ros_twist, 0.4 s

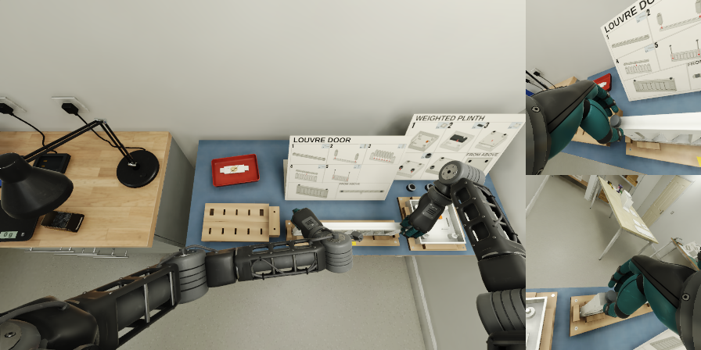R 483 -413 971, 1 0 -100, -95 32 -1, 32, tips 15 23 124, 24 70 125, 6 70 125, -10 41 66. L 390 -78 970, 0 0 -100, -72 -69 0, 32, tips 15 -23 124, 24 -71 125, 6 -71 125, -10 -40 66. Base. Head 16 67. Camera 216 16 1733, 38 10 -92, 27 -96 0

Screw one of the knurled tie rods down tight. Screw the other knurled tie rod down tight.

right_twist: {linear: {x: 0.001, y: -0.001, z: 0.000}, angular: {x: 0.00, y: 0.00, z: -0.02}}
right_gripper: {position: 0.023}
right_thumb: {thumb_x: 0.002, thumb_y: 0.028, thumb_z: -0.006}
right_index: {index_x: -0.001, index_y: -0.013, index_z: -0.003}
right_middle: {middle_x: 0.000, middle_y: -0.012, middle_z: -0.004}
right_ring: {ring_x: 0.000, ring_y: 0.000, ring_z: 0.000}
left_twist: {linear: {x: 0.000, y: 0.000, z: 0.002}, angular: {x: 0.00, y: 0.00, z: -0.02}}
left_gripper: {position: 0.021}
left_thumb: {thumb_x: 0.001, thumb_y: -0.027, thumb_z: -0.005}
left_index: {index_x: -0.003, index_y: 0.015, index_z: -0.003}
left_middle: {middle_x: 0.000, middle_y: 0.015, middle_z: -0.004}
left_ring: {ring_x: 0.000, ring_y: 0.000, ring_z: -0.003}
cmd_vel: {linear: {x: 0.000, y: 0.000}, angular: {z: 0.000}}
head: {pan: 0.00, tilt: 0.00}
